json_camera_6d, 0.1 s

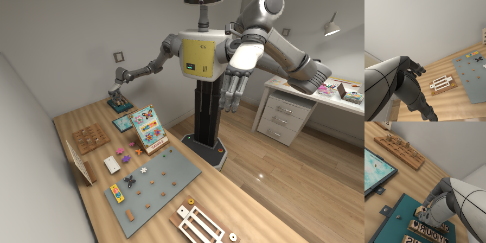R -538 -170 1264, 4 78 63, -76 43 -48, 4, tips 16 36 134, 18 64 135, 7 49 68, -11 47 60. L 150 -76 464, 4 78 63, 52 -55 65, 104, tips 9 10 133, 25 -112 135, 7 -113 135, -11 -113 131. Base. Camera 712, -4 -78 -63
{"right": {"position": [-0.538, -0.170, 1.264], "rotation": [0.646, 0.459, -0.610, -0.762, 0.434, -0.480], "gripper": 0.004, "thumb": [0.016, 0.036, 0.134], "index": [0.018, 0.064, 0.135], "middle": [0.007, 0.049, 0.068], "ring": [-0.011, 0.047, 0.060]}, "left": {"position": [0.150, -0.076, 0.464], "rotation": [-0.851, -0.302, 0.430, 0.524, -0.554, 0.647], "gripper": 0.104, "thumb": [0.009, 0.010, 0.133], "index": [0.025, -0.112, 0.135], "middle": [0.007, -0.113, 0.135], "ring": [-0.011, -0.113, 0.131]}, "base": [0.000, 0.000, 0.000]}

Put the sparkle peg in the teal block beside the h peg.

{"right": {"position": [-0.537, -0.162, 1.271], "rotation": [0.645, 0.461, -0.610, -0.763, 0.433, -0.480], "gripper": 0.000, "thumb": [0.017, 0.047, 0.131], "index": [0.019, 0.054, 0.132], "middle": [0.007, 0.049, 0.067], "ring": [-0.011, 0.047, 0.061]}, "left": {"position": [0.150, -0.076, 0.464], "rotation": [-0.851, -0.302, 0.429, 0.524, -0.553, 0.648], "gripper": 0.104, "thumb": [0.009, 0.010, 0.133], "index": [0.025, -0.112, 0.135], "middle": [0.007, -0.113, 0.135], "ring": [-0.011, -0.113, 0.131]}, "base": [0.000, 0.000, 0.000]}
